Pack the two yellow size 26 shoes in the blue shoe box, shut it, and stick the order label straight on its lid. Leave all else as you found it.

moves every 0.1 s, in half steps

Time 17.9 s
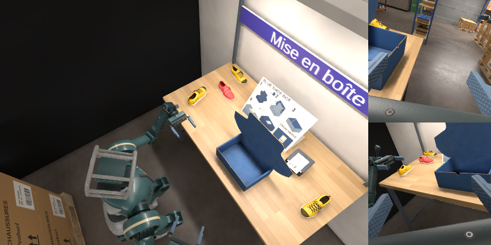C558 R481768280537507593593505462110e422825209 L475784406554507416416497445110e404838429

hold
R500496500 L500496500
R500482500e500484500 L500482500e500484500
R500466500e498466501 L500466500e500466500
R500454500e502456499 L500454500e501456502
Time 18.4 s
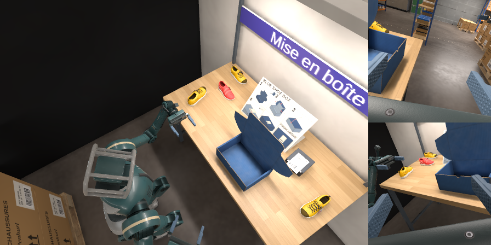C558 R481762280537507593593505462110e422821209 L475778406554507416416497445110e404834429

R500450500e505452496 L500450500e503454503
R500454500e503454497 L500454500e503456501
R500458500e502458499 L500458500e500458500
R500460500e501460502 L500460500e500460500
R500460500e498460501 L500460500e500460500
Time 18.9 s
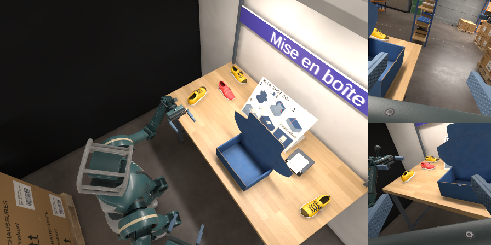C558 R481750280537507593593505462110e423809208 L475766406554507416416497445110e404822429

R500462500e498462501 L500462500e499462498
R500470500e493468504 L500470500e497466497
R500484500e492480507 L500484500e494478495
hold
hold
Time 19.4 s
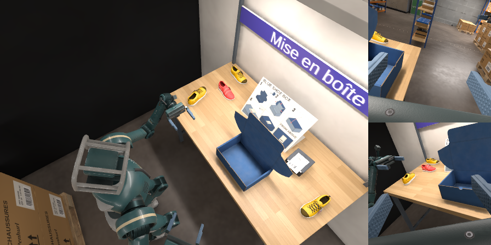C558 R480745280537507593593505462110e422802209 L475761406554507416416497445110e403814428

hold
hold
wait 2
B499502498
B498504496
B497506494
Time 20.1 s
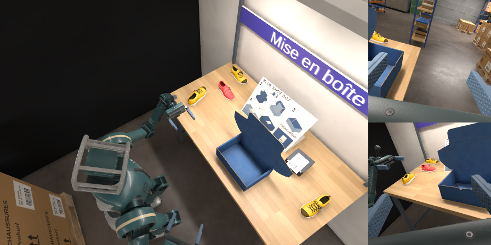C558 R480745280538507592592505462110e421802210 L475761406554507416416497446110e404815429

B496507493
B495509491
B495511489
B494512488
B493514486
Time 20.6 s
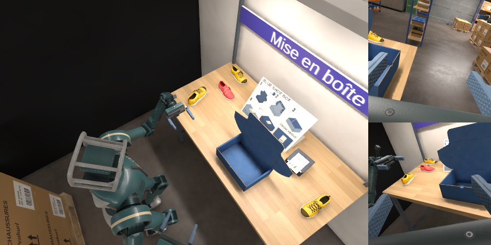C558 R474745280541507591591505459110e412802212 L474761406551507414414497449110e403814432

B492516484
B491517482
B490518481
B489521480
B489522479
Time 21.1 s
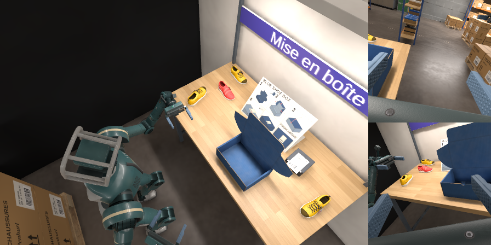C558 R462745281547507588588505452110e396802218 L471761407545507411411497455110e402814438

B489524477
B488525475
B487526473
B486527472
B486529471
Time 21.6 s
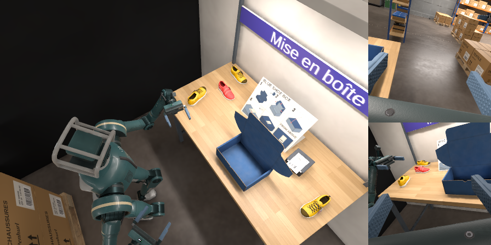C558 R446745285556507583583505444110e374802228 L467761409536507407407497464110e402814446

B485530470
B484531469
B484533468
B484534467
B483534465
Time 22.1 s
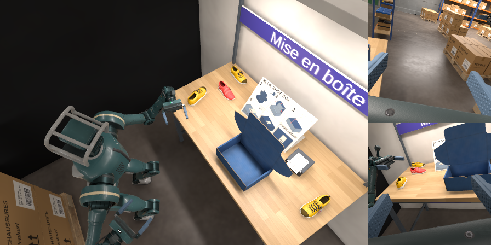C558 R427745291565507575575505434110e348802244 L462761412524507403403497475110e402814457

B483535465
B482537464
B482538463
B482538462
B482538462
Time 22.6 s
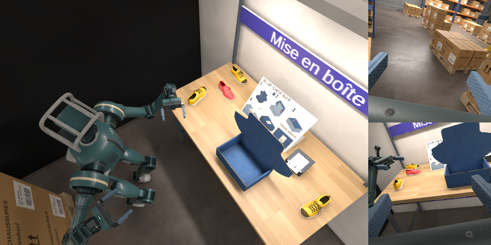C558 R405745301575507565565505424110e321802265 L458761416510507401401497489110e405814469

B481539461
B481539460
B480540460
B480541460
B480541459
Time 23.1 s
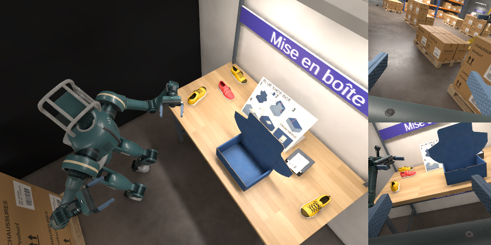C558 R384745315584507553553505415110e295802292 L453761421495507400400497505110e409814481

B480541459
B480542459
B481541459
B481541459
B480542459
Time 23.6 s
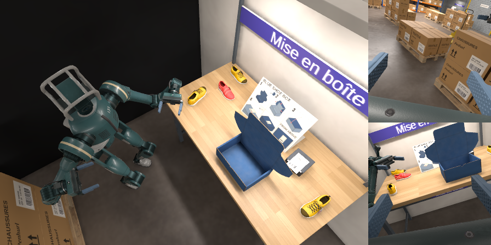C558 R365745333592507539539505408110e273802325 L450761426480507402402497520110e415814493

B480541459
B480540460
B481540460
B481540460
B481540460
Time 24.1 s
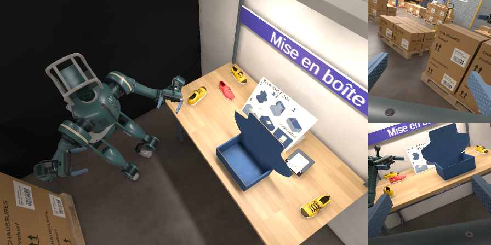C558 R349745354597507525524505403110e257802359 L447761432465507407406497535110e423814503

B481539461
B481538462
B481538463
B482537463
B483536464
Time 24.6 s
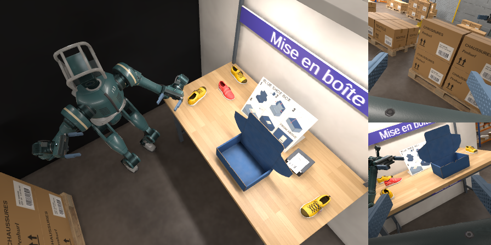C558 R336745375599507510510505401110e247802394 L445761439451507413413497549110e432814512

B483535465
B483534466
B484533467
B484532468
B485531469
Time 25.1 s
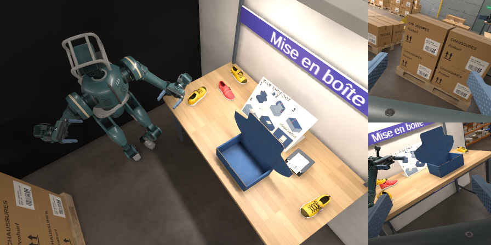C558 R328745395600507497497505400110e242802425 L445761444441507420420497559110e441814519

B485530470
B486528472
B487527473
B487526474
B488525475
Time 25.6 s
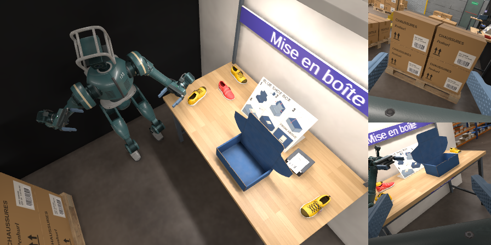C558 R324745412599507486486505401110e241802452 L445761448432507427426497568110e449814523

B488523477
B489521479
B490520480
B491519481
B491517483
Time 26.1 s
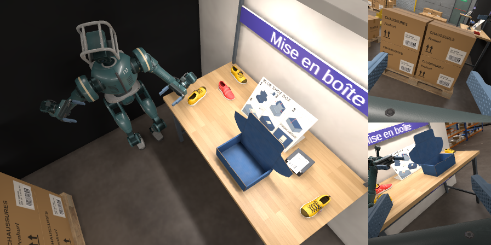C558 R322745426597507478478505403110e242802472 L445761452427507433432497573110e456814526

B492515485
B493513487
B494512488
B495510490
B496508492
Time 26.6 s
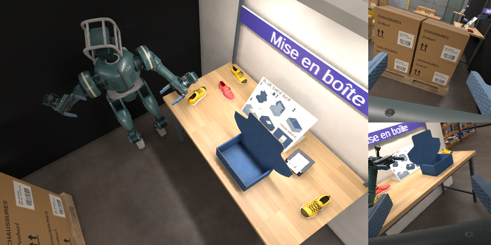C558 R321745434596507474473505404110e244802484 L445761454423507436436497577110e460814528

B497506493
B497505495
B498503497
hold
hold
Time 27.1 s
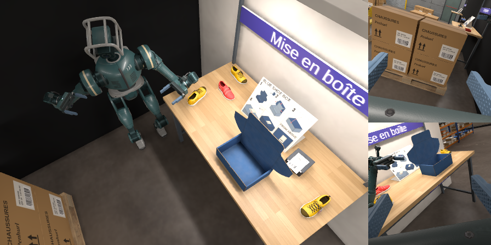C558 R320745437596507472472505404110e244802488 L445761455422507437437497578110e461814528

L520506517501492496482
L542514539501482491500
L561520556505476488500
L573524565506472486500e512506572
L579526572506470486500e506506574
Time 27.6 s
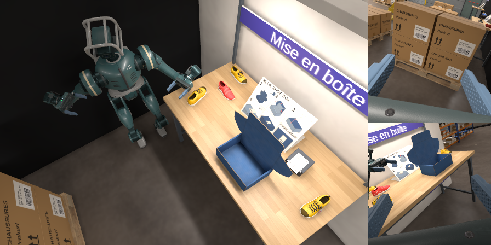C558 R320745437596507472472505404110e244802488 L458765466435515425425501566092e464816541

L579526572506468486500e502504573
L579526572508468485500e500502569
L579526572510470484500e498500561
L579528574510470486500e494500556
L579528574511470488500e493500550
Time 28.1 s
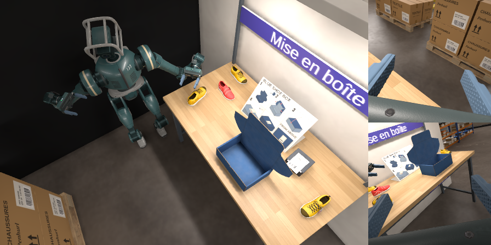C558 R320745437596507472472505404110e244802488 L479772486463528412409508541092e463817560

L579530574511470488500e493498550
L579530574511470488500e492490568
L581530573514468490500e491486566
L579528574514468490500
L580530576514470491500
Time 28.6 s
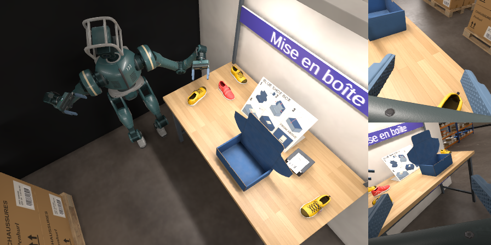C558 R320745437596507472472505404110e244802488 L501780507493541409402515514092e460815575

L580530576515470493500
L581530578515468493500
L579530578515468493500
L579530578515470495500
L579528580515470495500e503486518
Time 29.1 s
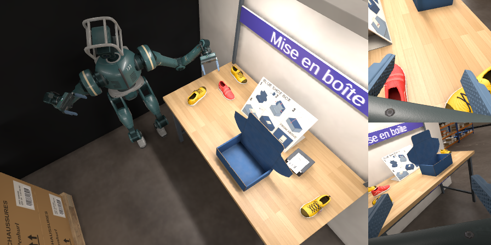C558 R320745437596507472472505404110e244802488 L523788528521552417403521489092e459812582

L580528582516468497500e505486515
L577528581516468497500
L575528581516468499500
L577528585517468501500
L576526583517470501500
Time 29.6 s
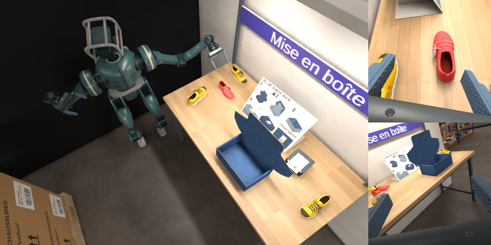C558 R320745437596507472472505404110e244802488 L544795551543563435410526465092e461806588

L575528581515470502500
L577532581514468504500
L573538574514470504500e521470502
L558542545511480503500e517482493
L542542514506490500500
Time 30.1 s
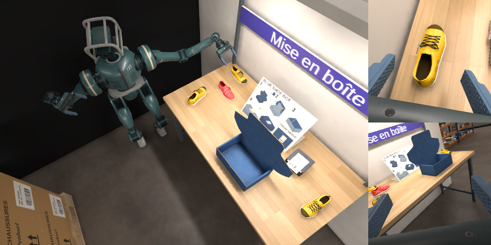C558 R320745437596507472472505404110e244802488 L563804570554571456420529447092e466798589

L523528499502494499500
hold
hold
L500500500
L504504499
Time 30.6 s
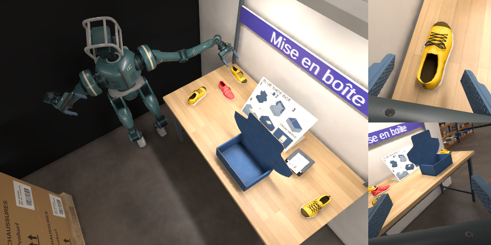C558 R320745437596507472472505404110e244802488 L566808570556572458421529446092e467798589

L514514490
L525526480500502500500
L533542471
L538554467
L537562470
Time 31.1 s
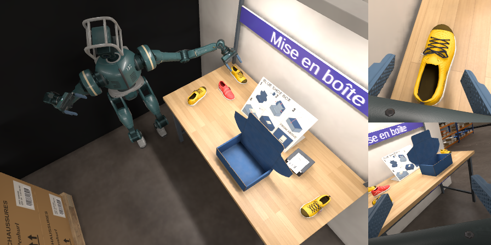C558 R320745437596507472472505404110e244802488 L573817565555572457421529446092e470796585

L533564473502500499500
L525556480
L517544486500500500500
L512536490
L508528493
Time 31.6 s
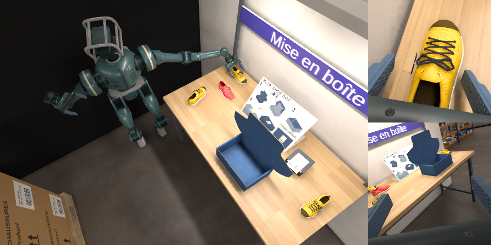C558 R320745437596507472472505404110e244802488 L579831559555572458421529447092e474794579

L503516497
hold
hold
L500500500500500500460
L500500500500500500460
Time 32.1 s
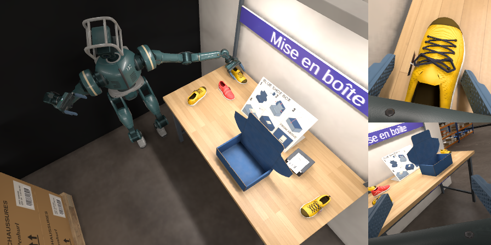C558 R320745437596507472472505404110e244802488 L579833559555572458421529447089e474795578

L500500500500500500460
L500500500500500500460
L500500500500500500460
L500500500500500500490
L500500500500500500490
L500500500500500500490
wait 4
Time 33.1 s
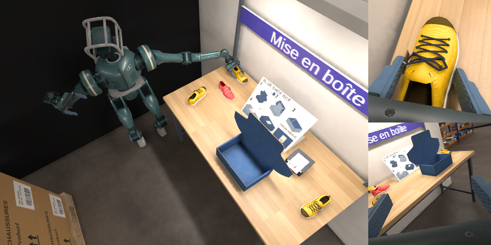C558 R320745437596507472472505404110e244802488 L579833559555572458421529447067e474795578

L500472500
L496444495e499494509
L480422483500506500500e494500514
L461424468500512500500
L440444449498516501500
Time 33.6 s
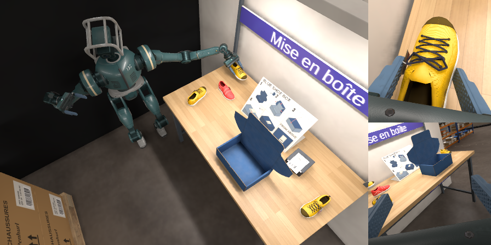C558 R320745437596507472472505404110e244802488 L574817554553572455418530451067e473795581

L423466434499522503500
L417482427499526503500
L414488426499526503500e473540500
L412488425499526503500
L412486425499526503500
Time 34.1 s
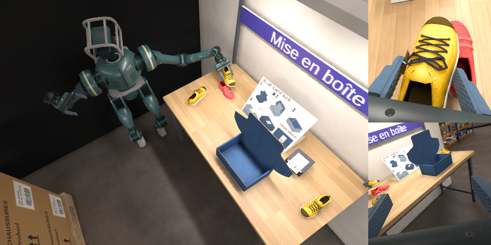C558 R320745437596507472472505404110e244802488 L551812535540573444409528471067e465805584

L412482427499526503500
L415482428499526503500
L412480427499526503500e491516490
L412478427499524503500
L415478428501524502500
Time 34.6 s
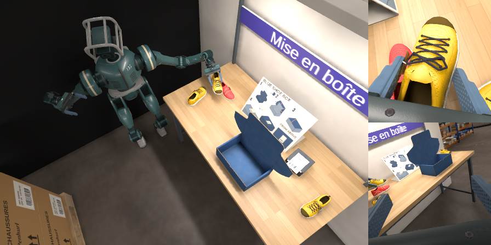C558 R320745437596507472472505404110e244802488 L527806515526573437404527492067e462809583

L413480429501526502500
L413480429499526503500
L413480429499524503500e507502483
L413480429498524501500e512500477
L414482432498524501500e514496479
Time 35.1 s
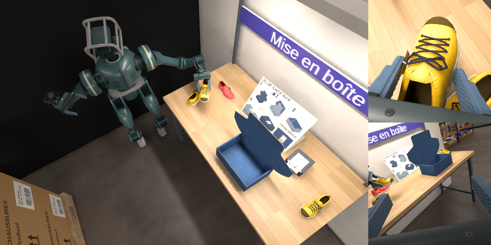C558 R320745437596507472472505404110e244802488 L504801496510574433404526514067e464809579

L426484443499522503500
L445488456501518502500
L469494474
hold
L500498500
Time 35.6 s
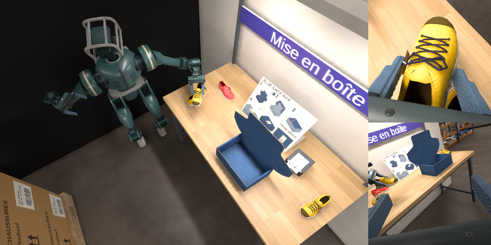C558 R320745437596507472472505404110e244802488 L494799488503574433406525523067e467807576

hold
L500498500
R500490500e500490500 L500490500e497494499
R500476500e500476500 L500476500e497478499
R500462500e499462498 L500460500e500464500
R500450500e496454495 L500450500e504454499
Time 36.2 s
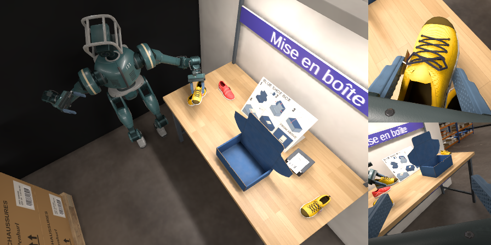C558 R320740437596507472472505404110e244798488 L494794488503574433406525523067e467803576

R500448500e496450495 L500448500e504452499
R500454500e499456498 L500454500e503456501
R500458500e500460500 L500458500e498460501
R500462500e501460502 L500460500e498462501
R500464500e501462504 L500464500e496462501
